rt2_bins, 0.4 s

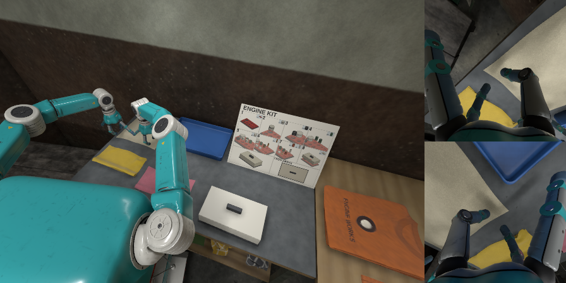R 564 -4 47, 1 0 -100, -98 18 -1, 29, tips 0 -21 123, 96 0 108, 0 21 123, -97 0 108. L 615 199 45, 2 0 -100, 98 -19 2, 29, tips 0 21 123, 96 0 108, 0 -21 123, -92 0 112. Base. Camera -98 -379 782, 69 6 -72, 11 -99 3

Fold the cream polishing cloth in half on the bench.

0 124 129 116 129 129 128 195 128 128 128 128 128 128 128 128 128 128 128 128 125 129 116 128 129 128 195 128 128 128 128 128 128 128 128 128 128 128 128 128 128 128
